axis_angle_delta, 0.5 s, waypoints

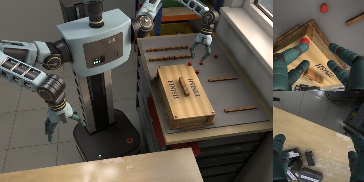R 363 -303 207, 0 0 -100, 0 100 0, 112, tips 19 -66 131, 19 66 131, -19 66 131, -19 -66 131. L 258 495 155, 18 -29 -94, 83 56 -1, 34, tips 18 25 131, 19 -25 131, -19 -25 131, -19 25 131. Base. Camera 956 -367 980, -58 38 -72, 53 85 2

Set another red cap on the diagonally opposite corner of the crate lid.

right position: 0.0 0.0 0.0
left position: -1.0 2.8 -8.5; rotation: 0.00 -0.03 -1.00 26.9; gripper: 3.4; thumb: 0.0 0.0 0.0; index: 0.0 -0.1 0.0; middle: 0.0 0.0 0.0; ring: 0.0 0.0 0.0
base: 0.0 0.0 0.0
